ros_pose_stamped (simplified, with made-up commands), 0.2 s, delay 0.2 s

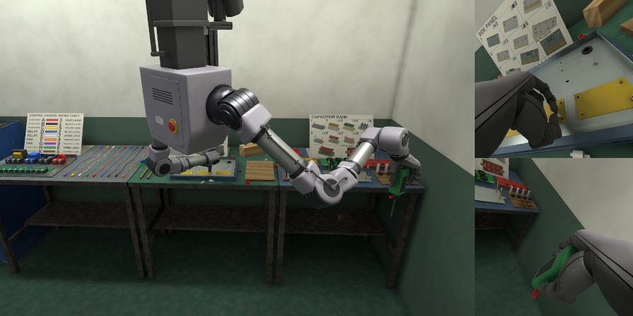R 554 -532 1063, 0 0 -100, 98 -21 0, 35, tips 17 21 124, 23 71 126, 5 71 125, -13 68 121, -32 65 109. L 395 425 824, 3 3 -100, -49 -87 -4, 0, tips 15 -36 108, 21 -53 110, 5 -44 67, -12 -41 60, -27 -39 54. Base. Camera -552 -862 1599, 62 68 -40, 74 -68 -1
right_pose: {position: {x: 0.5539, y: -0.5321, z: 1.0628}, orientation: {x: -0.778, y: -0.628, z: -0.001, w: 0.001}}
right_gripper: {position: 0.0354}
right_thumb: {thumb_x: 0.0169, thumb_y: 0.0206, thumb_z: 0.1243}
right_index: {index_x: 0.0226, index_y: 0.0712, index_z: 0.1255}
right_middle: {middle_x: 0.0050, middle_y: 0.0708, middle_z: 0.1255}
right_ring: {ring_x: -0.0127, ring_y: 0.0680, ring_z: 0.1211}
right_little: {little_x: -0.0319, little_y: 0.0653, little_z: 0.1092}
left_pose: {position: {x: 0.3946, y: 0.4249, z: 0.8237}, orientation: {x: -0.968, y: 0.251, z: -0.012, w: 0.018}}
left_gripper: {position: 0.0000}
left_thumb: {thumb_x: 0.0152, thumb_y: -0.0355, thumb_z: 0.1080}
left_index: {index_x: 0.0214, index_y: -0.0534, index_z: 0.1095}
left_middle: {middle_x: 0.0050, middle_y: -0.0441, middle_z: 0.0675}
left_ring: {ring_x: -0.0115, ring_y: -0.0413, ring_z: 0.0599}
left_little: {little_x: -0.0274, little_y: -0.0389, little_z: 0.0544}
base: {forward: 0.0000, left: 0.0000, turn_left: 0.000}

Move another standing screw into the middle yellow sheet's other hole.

right_pose: {position: {x: 0.5543, y: -0.5320, z: 1.0637}, orientation: {x: -0.778, y: -0.628, z: -0.001, w: 0.000}}
right_gripper: {position: 0.0205}
right_thumb: {thumb_x: 0.0199, thumb_y: 0.0645, thumb_z: 0.1053}
right_index: {index_x: 0.0206, index_y: 0.0458, index_z: 0.1166}
right_middle: {middle_x: 0.0050, middle_y: 0.0559, middle_z: 0.1205}
right_ring: {ring_x: -0.0117, ring_y: 0.0604, ring_z: 0.1184}
right_little: {little_x: -0.0321, little_y: 0.0652, little_z: 0.1092}
left_pose: {position: {x: 0.3945, y: 0.4243, z: 0.8219}, orientation: {x: -0.968, y: 0.252, z: -0.001, w: 0.011}}
left_gripper: {position: 0.0003}
left_thumb: {thumb_x: 0.0158, thumb_y: -0.0377, thumb_z: 0.1069}
left_index: {index_x: 0.0214, index_y: -0.0514, index_z: 0.1077}
left_middle: {middle_x: 0.0050, middle_y: -0.0441, middle_z: 0.0671}
left_ring: {ring_x: -0.0117, ring_y: -0.0413, ring_z: 0.0595}
left_little: {little_x: -0.0277, little_y: -0.0388, little_z: 0.0545}
base: {forward: -0.0001, left: 0.0000, turn_left: 0.000}
